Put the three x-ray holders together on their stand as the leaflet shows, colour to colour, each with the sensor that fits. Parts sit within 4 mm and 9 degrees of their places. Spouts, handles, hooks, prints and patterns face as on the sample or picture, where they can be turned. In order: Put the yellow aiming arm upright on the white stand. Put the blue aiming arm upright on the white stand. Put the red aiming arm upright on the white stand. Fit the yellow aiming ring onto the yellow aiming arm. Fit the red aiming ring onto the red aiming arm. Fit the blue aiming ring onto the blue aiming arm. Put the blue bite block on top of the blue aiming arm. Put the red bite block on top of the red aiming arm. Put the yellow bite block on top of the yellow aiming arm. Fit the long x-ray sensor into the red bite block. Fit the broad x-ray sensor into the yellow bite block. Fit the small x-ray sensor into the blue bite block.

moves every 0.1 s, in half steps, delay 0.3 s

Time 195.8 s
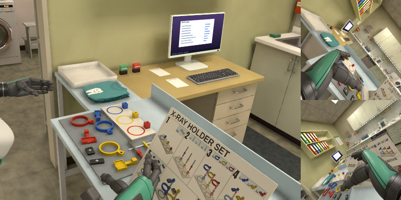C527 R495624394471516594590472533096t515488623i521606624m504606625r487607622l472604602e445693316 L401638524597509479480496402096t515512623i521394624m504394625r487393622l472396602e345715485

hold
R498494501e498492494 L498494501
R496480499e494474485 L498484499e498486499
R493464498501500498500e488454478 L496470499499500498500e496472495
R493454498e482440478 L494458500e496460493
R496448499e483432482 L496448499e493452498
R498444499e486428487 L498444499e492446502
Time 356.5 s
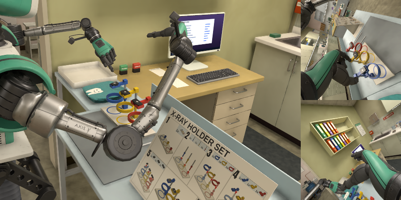C527 R513569521435517574569472567096t515488623i521606624m504606625r487607622l472604602e489621415 L456634589536592518447504585039t515490625i515416625m507456574r490460566l478461559e350602581

L474504451
L483514467
L491512484
hold
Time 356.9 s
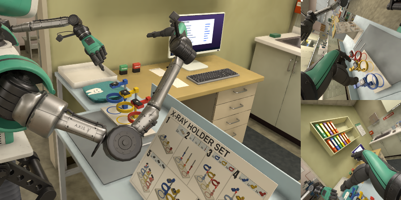C527 R513569521435516574569472567096t515488623i521606624m504606625r487607622l472604602e489621415 L447629574536592518447504584040t515490625i515415625m507456574r490460566l478461559e338598579

hold
hold
hold
hold
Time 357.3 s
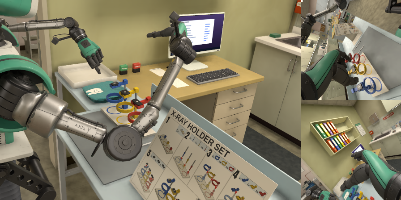C527 R513569521435517574569472567096t515488623i521606624m504606625r487607622l472604602e489621415 L445630569536592518447504585040t515490625i515415625m507456574r490460566l478461559e335597578

hold
hold
hold
hold
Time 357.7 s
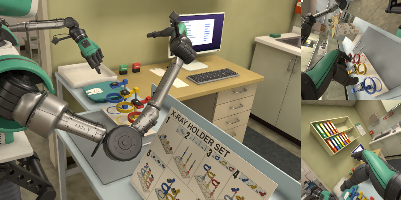C527 R513569521435517574569472567096t515488623i521606624m504606625r487607622l472604602e489621415 L445630569536592518447504585040t515490625i515415625m507456574r490460566l478461559e335597578

hold
hold
hold
hold
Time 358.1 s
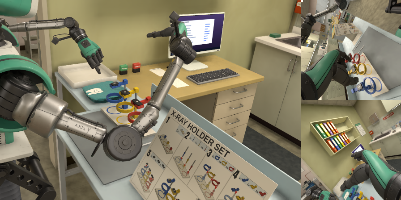C527 R513569521435517574569472567096t515488623i521606624m504606625r487607622l472604602e489621415 L445630569536592518447504585040t515490625i515415625m507456574r490460566l478461559e335597578

done
